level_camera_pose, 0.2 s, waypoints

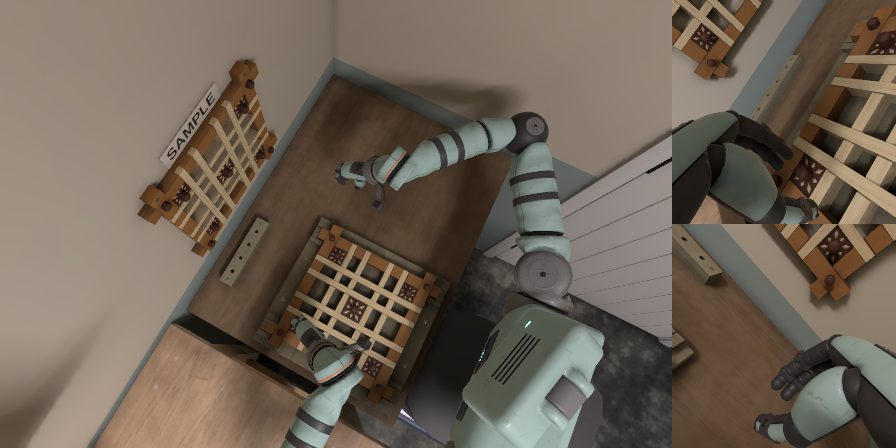R 42 980 392, 0 100 1, -88 0 47, 25, tips 13 21 105, 18 58 105, 4 58 106. L -52 991 30, 0 100 0, 71 0 -71, 40, tips 13 -13 105, 18 -66 105, 3 -66 105. Base. Camera 1091, 0 96 28, 100 0 0
R510745348500600501412500547025t500500500i500500500m500500500 L487748258500600500571500429040t500500500i500500500m500500500 B500500500

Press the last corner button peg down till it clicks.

Ri500501501 L474747252500600500578500438040m500501500
